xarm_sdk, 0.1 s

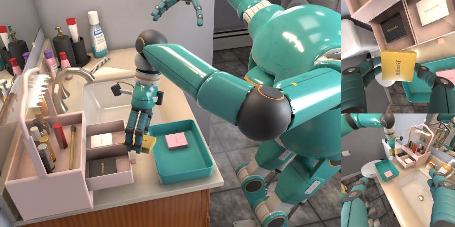R 371 -160 312, 49 73 -49, 85 -51 9, 126, tips 0 -75 146, 12 74 147, -12 74 147. L 554 191 141, 25 23 -94, -37 -88 -31, 65, tips 0 41 146, 12 -41 147, -12 -41 147. Camera 573 783 642, -14 -80 -59, -98 20 -5
right.set_servo_cartesian([371.5, -159.8, 312.4, 169.6, -60.3, 68.1])
right.set_gripper_position(850)
right.move_thumb(0.0, -74.9, 145.6)
right.move_index(11.5, 73.6, 146.7)
right.move_middle(-11.5, 73.6, 146.7)
left.set_servo_cartesian([553.8, 191.2, 141.0, -161.9, -7.7, -25.3])
left.set_gripper_position(441)
left.move_thumb(0.0, 41.3, 145.5)
left.move_index(11.5, -41.2, 146.6)
left.move_middle(-11.5, -41.2, 146.6)

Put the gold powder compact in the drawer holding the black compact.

right.set_servo_cartesian([371.4, -159.9, 312.7, 169.6, -60.4, 68.1])
left.set_servo_cartesian([593.8, 193.4, 141.0, -161.6, -8.1, -12.8])
left.set_gripper_position(340)
left.move_thumb(0.0, 31.7, 144.4)
left.move_index(11.5, -33.5, 146.2)
left.move_middle(-11.5, -33.5, 146.2)
